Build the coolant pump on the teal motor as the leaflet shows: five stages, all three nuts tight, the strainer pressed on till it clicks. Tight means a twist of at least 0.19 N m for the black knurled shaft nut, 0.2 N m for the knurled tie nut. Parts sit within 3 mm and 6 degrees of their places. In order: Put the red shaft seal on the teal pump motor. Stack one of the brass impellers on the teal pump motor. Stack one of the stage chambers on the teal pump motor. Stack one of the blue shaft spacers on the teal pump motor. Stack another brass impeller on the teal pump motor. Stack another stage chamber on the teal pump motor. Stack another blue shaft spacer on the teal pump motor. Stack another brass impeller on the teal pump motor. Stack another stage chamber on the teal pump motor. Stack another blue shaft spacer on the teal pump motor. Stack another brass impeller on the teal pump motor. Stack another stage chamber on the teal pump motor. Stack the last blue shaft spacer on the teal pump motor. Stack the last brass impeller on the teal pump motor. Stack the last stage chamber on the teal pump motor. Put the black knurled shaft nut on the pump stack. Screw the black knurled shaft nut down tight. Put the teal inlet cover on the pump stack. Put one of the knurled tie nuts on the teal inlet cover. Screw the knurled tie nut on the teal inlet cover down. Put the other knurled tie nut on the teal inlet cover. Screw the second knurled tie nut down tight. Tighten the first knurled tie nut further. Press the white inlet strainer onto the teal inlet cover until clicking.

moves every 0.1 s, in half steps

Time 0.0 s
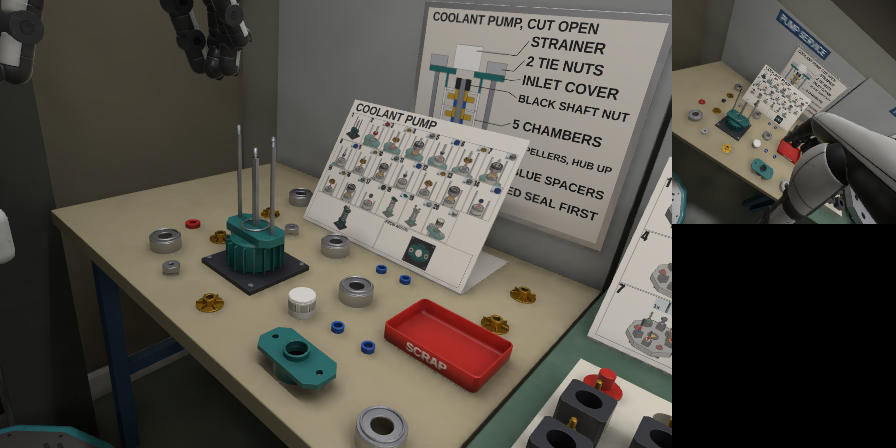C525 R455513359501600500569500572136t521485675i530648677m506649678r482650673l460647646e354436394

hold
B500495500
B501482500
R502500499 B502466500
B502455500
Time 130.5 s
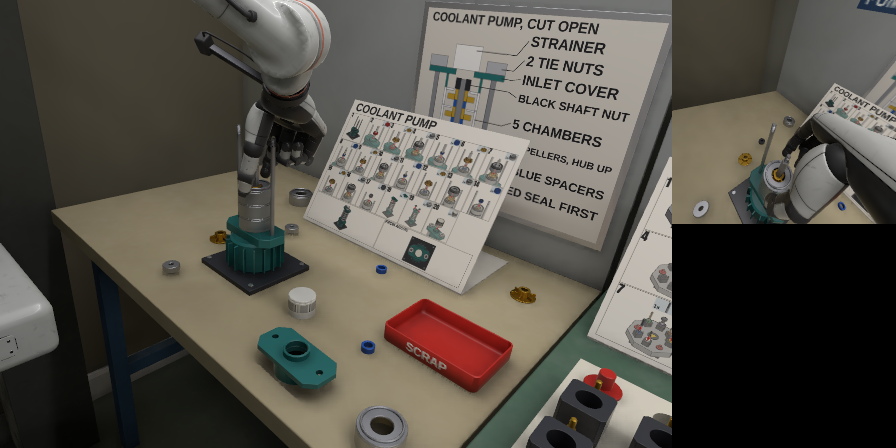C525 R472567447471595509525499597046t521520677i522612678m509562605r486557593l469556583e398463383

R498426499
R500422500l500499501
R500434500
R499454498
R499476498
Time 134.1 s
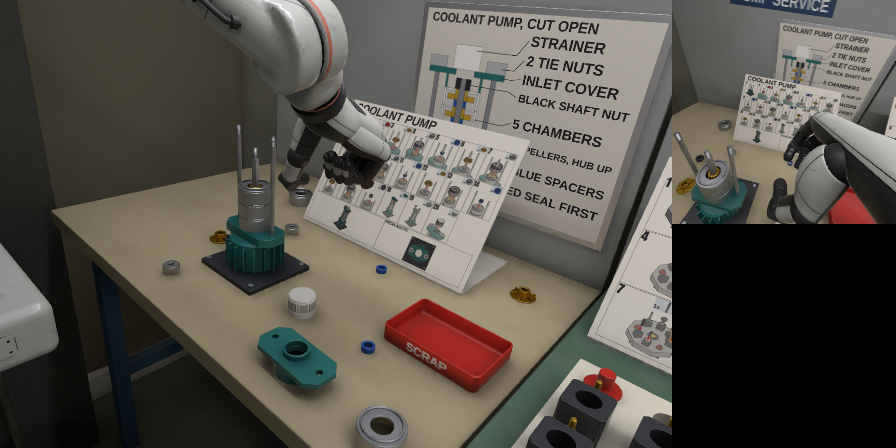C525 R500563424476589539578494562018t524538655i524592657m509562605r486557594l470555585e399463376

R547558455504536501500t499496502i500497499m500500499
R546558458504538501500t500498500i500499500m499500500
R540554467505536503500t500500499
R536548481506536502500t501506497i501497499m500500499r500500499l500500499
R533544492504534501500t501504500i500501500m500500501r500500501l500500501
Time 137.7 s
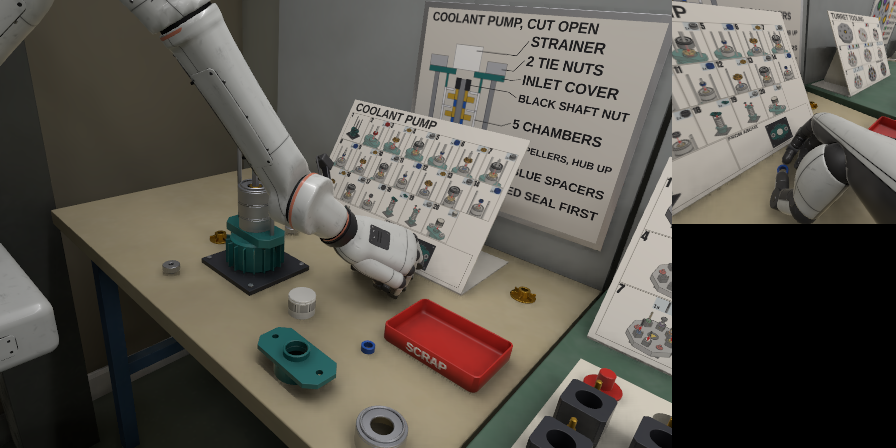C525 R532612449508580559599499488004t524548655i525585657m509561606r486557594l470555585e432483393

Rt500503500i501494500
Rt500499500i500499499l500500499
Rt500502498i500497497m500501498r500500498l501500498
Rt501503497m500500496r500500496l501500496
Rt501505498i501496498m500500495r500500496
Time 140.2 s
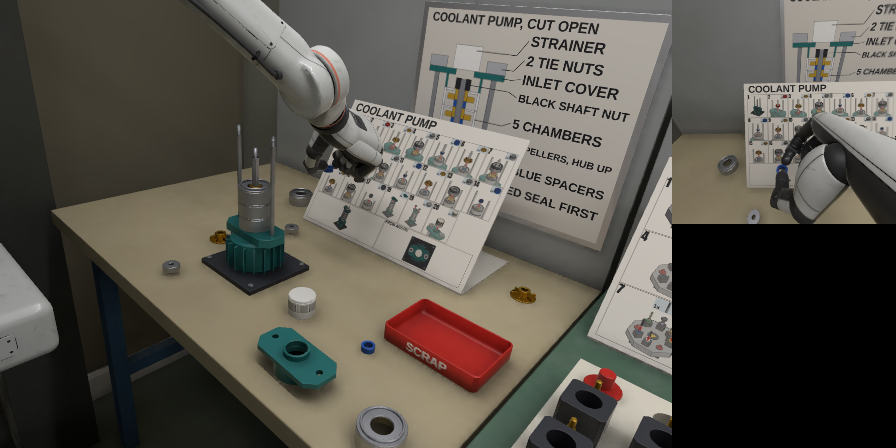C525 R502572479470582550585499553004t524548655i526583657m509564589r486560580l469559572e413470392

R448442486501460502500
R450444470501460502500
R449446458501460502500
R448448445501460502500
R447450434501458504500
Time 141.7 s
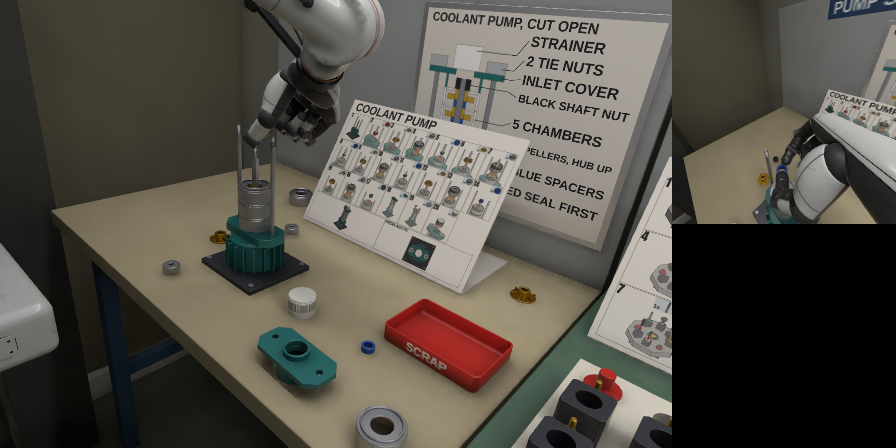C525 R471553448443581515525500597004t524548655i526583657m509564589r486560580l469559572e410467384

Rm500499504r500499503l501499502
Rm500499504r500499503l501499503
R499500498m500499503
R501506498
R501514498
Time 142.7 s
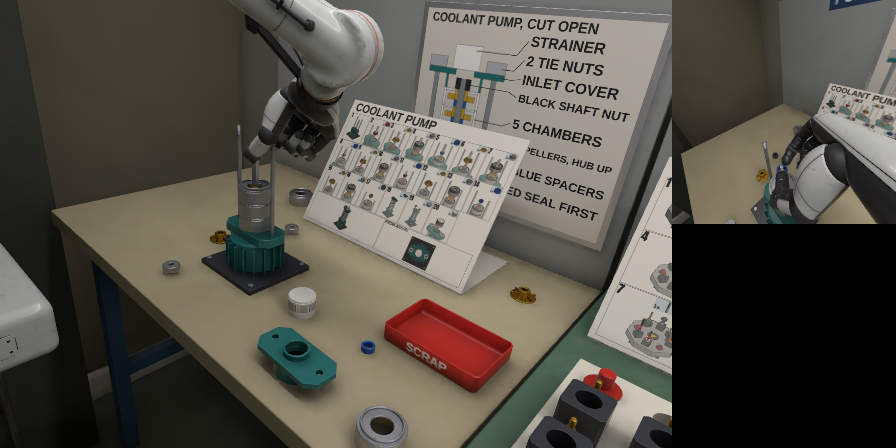C525 R472560447443581515525500597003t525548655i525583657m509562594r486559584l470557576e412468384

R498544499
R498542499
R498534499
R498524499
R498514499
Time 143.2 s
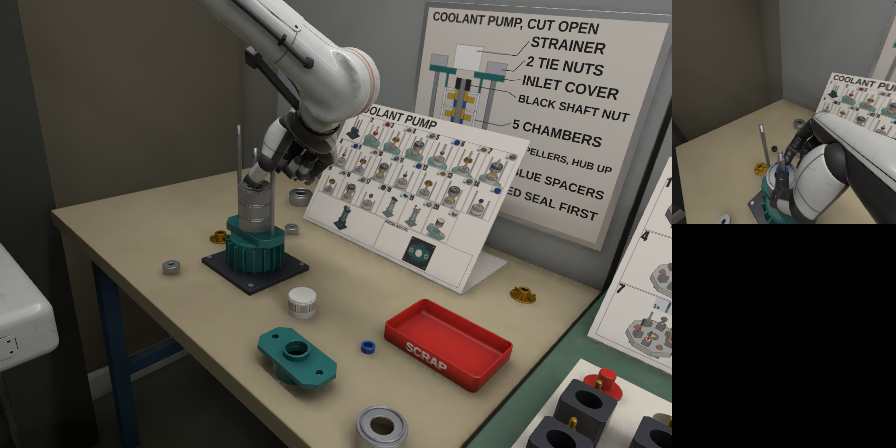C525 R472571448444581515525499597003t525548655i525583657m509562594r486559584l470557576e416470385

R498506499m500500501
hold
hold
Ri500497499
R501498498500500500500t500501499i500499499
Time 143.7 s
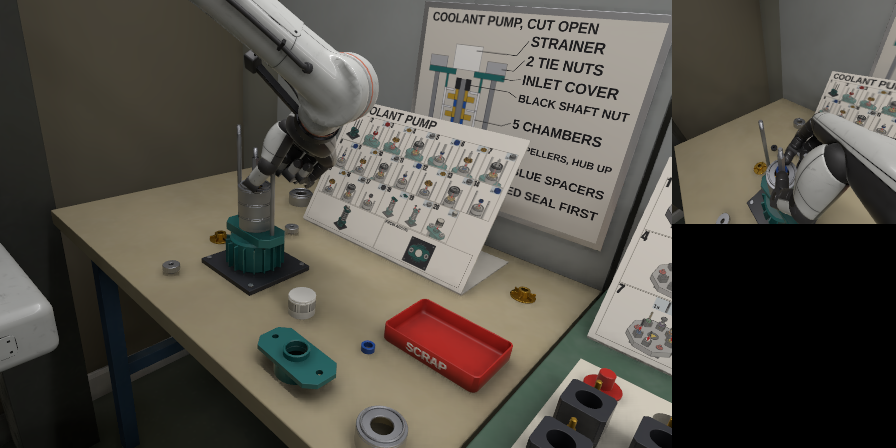C525 R472572447444581515525499597003t525548654i525583657m509562595r486559584l470557576e417471385

Rt500499500i500501500
R498498499
Rt500498500i500503500
Rt500493500i499508500m500500503r500498504l500499502
Rm500499507r500498507l500499506
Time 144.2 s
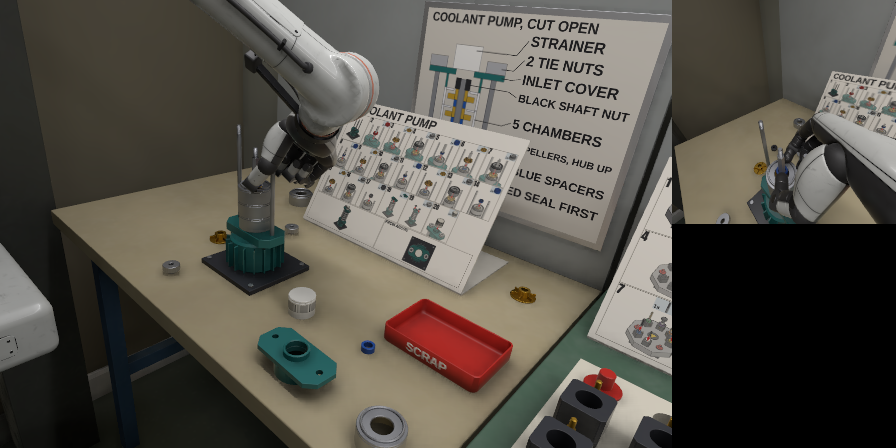C525 R472572448444581515525499597011t525543654i525589657m509562597r486558587l469556578e417471385

Rt500496500m500500508r500499507
Rt500500501m500500506r500500503l501499505
Rt500501500r500500503l501500502
Rm500500502l500500502
R498488499l500500501
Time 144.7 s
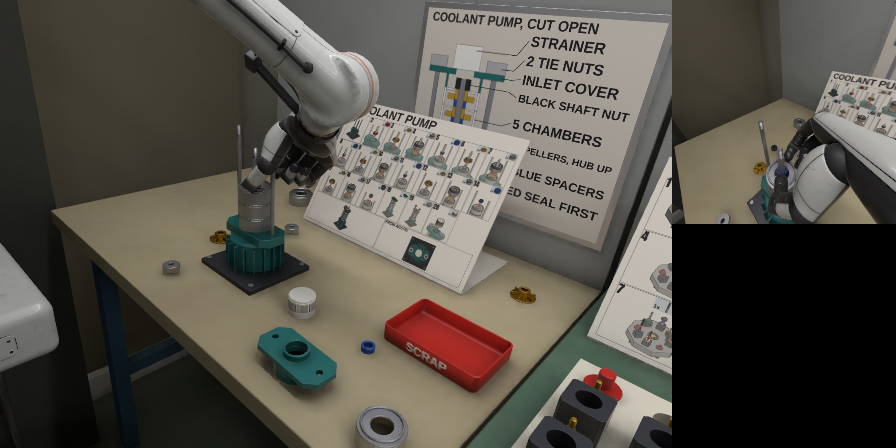C525 R472571447444581515525499597013t525542654i524592657m509561605r486557593l470556584e417471385

R498470499
R499442498
R499416498
R500398500
R500392500
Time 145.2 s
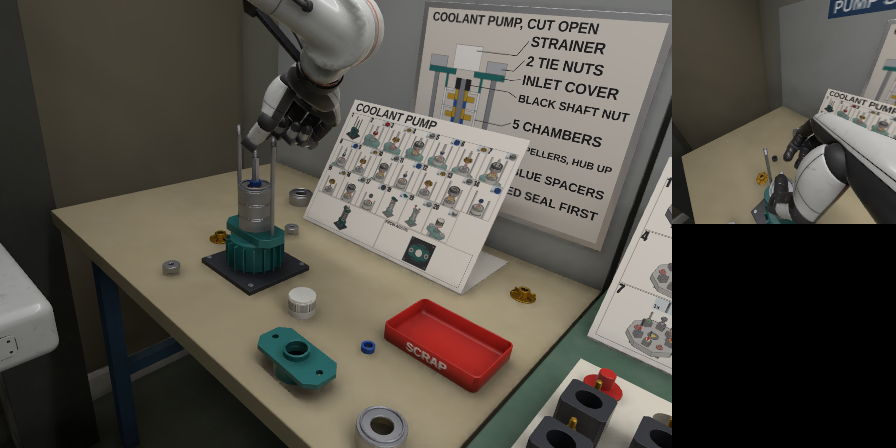C525 R472552447444582515525499597013t525542654i524592657m509561605r486557594l470555584e410467384

R511414497499504502500
R531446494498510499500
R556484490496520499500
R582508489494528498500
R595520486495534497500
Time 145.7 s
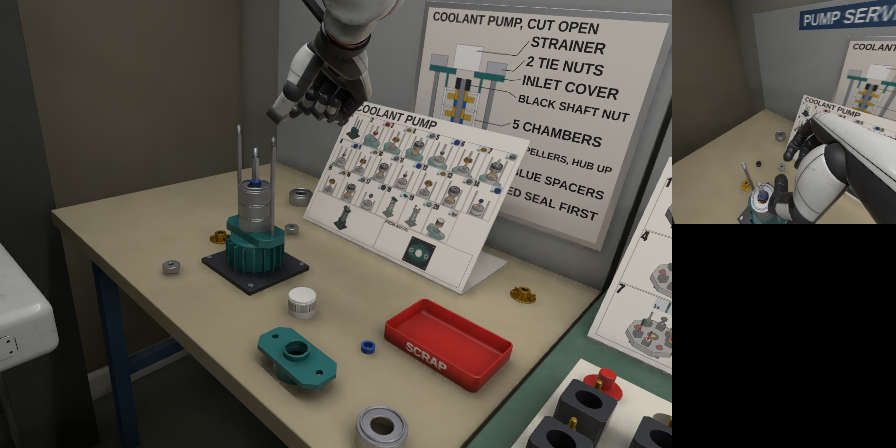C525 R487543446448583521541502591013t525542654i524592657m509561605r486557594l470555584e410467383

R601522486493536494500
R601522486493538494500
R603524486494538492500
R606524485494538492500
R605522487492540492500
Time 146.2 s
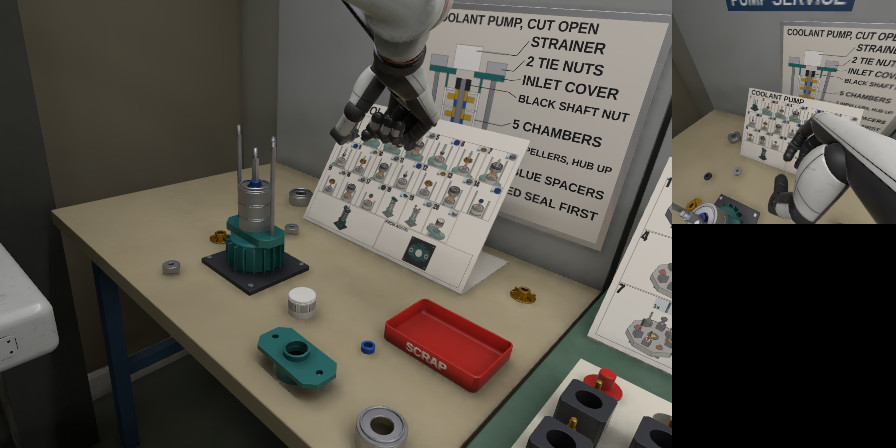C525 R516550442460586531569506572013t525542654i524592657m509561605r486557594l470555584e421473382

R603522486492540490500
R603522486492540490500
R603522486492538490500
R605522487492538490500
R603524486492540490500
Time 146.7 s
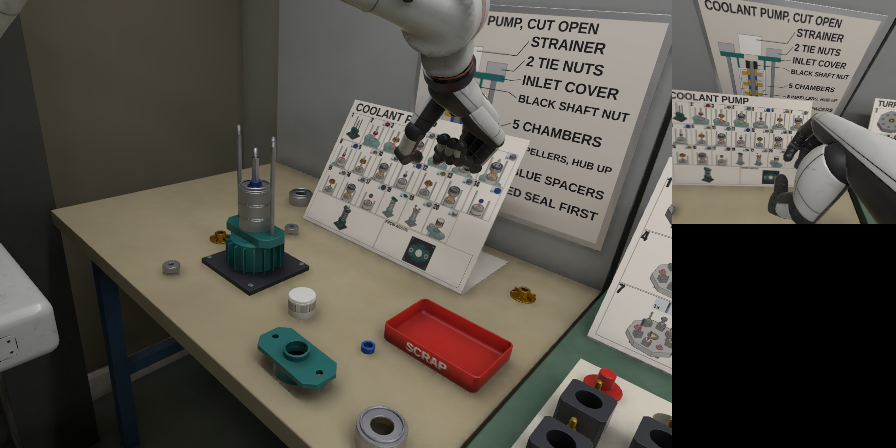C525 R545556439476590536590506543013t525542654i524592657m509561605r486557594l470555584e431480383

R603524488492540490500
R603522488492540492500
R602520490492538492500
R591520491492538490500
R572520494492536490500
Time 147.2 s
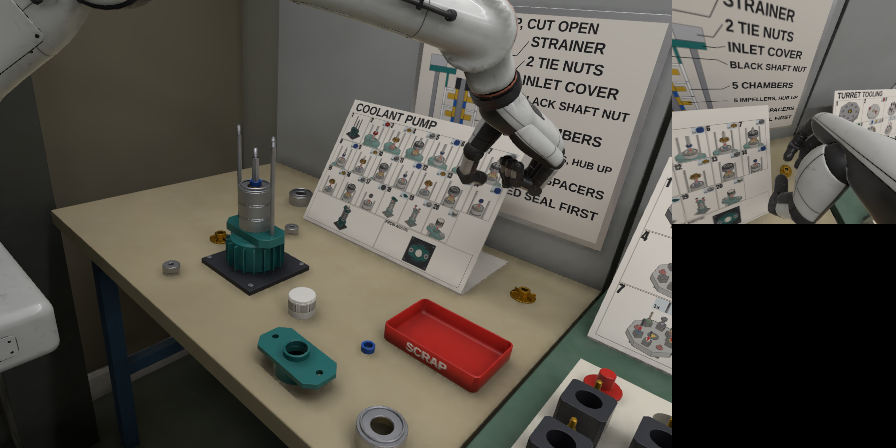C525 R572563436493593536599504510013t525542654i524592657m509561605r486557594l470555584e442492387

R563524496494530490500
R565538497494522492500
R566560495495518495500
R564578494495520495500
R549588494495518495500
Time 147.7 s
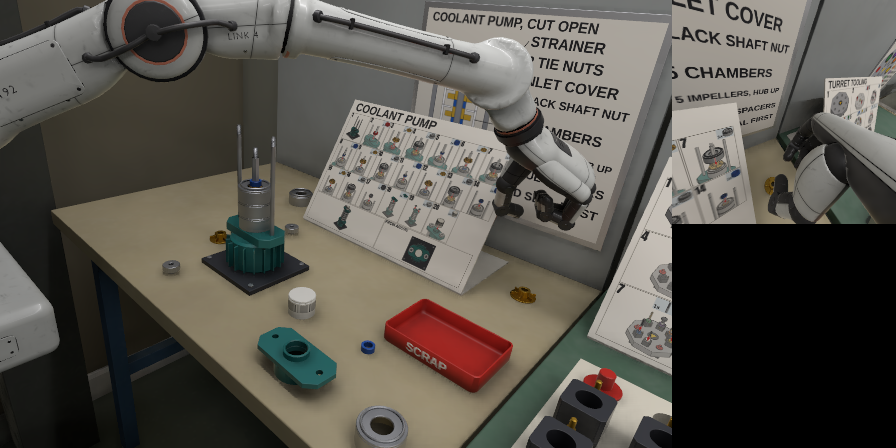C525 R590578434502595532599501489013t525542654i524592657m509561605r486557594l470555584e453509391

R532590498497512495500
R515590500
R504590501
R498578501
R496560501
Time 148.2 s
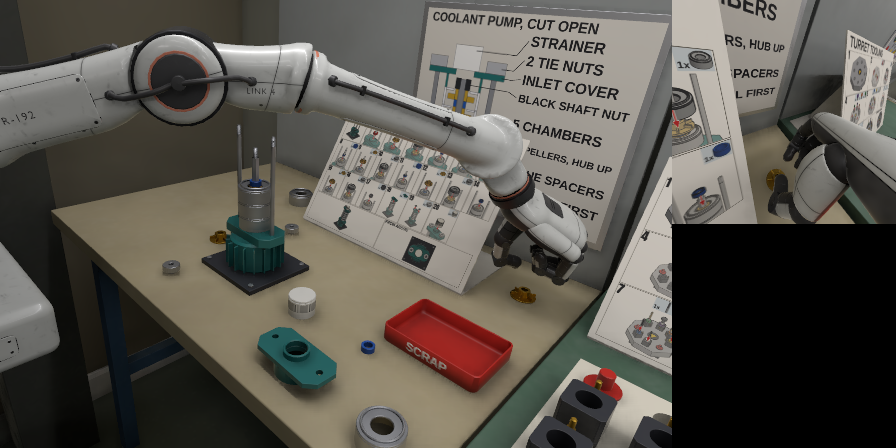C525 R594601434504595531599500486013t525542654i524592657m509561605r486557594l470555584e458521393

R498530501
R498512499
hold
R496498499
hold
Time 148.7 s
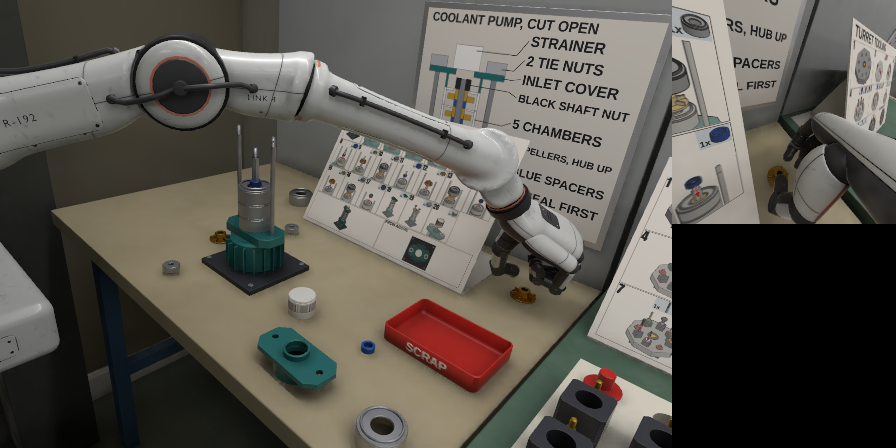C525 R594604433505595531599499486013t525542654i524592657m509561605r486557594l470555584e458522393

hold
hold
R498496501
R496496501
R496496501
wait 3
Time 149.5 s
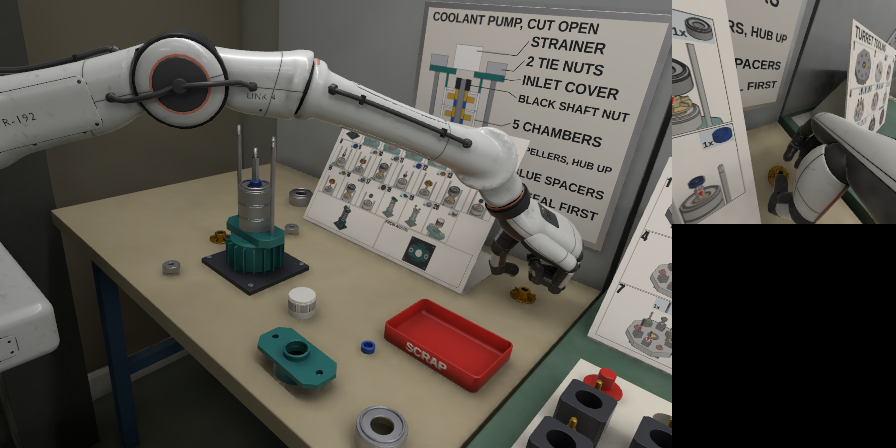C525 R594603434505595531599499486013t525542654i524592657m509561605r486557594l470555584e458522393

R500504500
R504514499
R505522497
R505524497
R502522499
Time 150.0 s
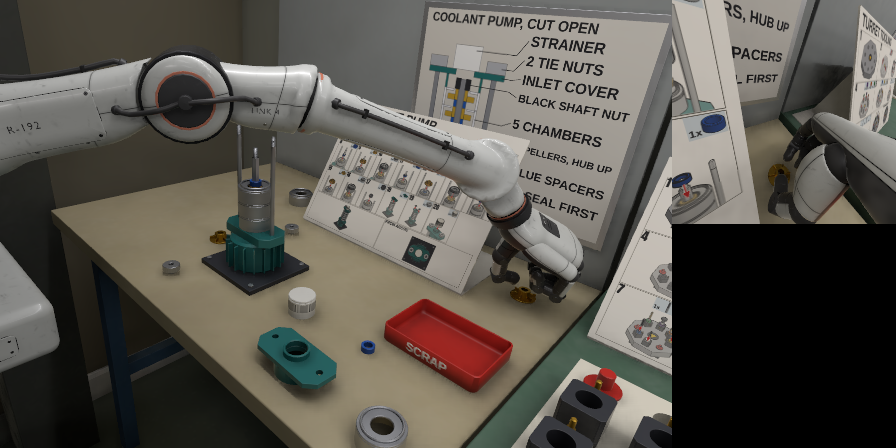C525 R595608433505595531599500486013t525542654i524592657m509561605r486557594l470555584e459527393

R500516500
R498508499
hold
hold
hold
Rt500504500i501494499
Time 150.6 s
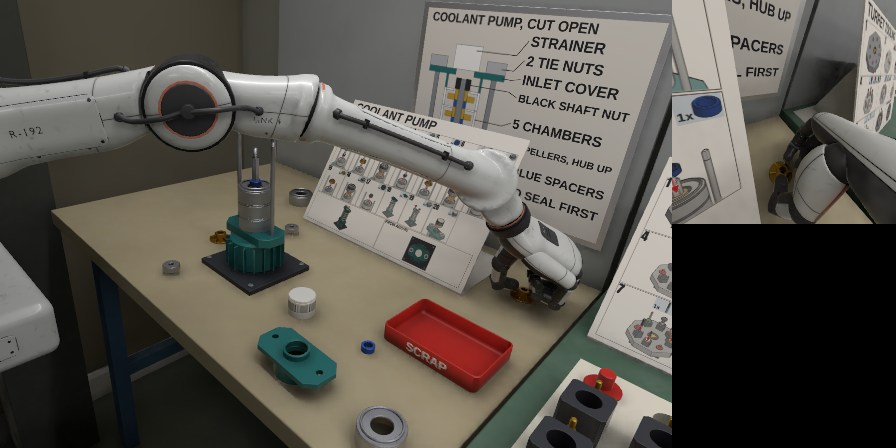C525 R595611433505595531599499486013t525542654i524592657m509561605r486557594l470555584e460528393

hold
Rt500504500i501495500
Ri500495500
Rt500502500i500495500
Rt499503500i500495500
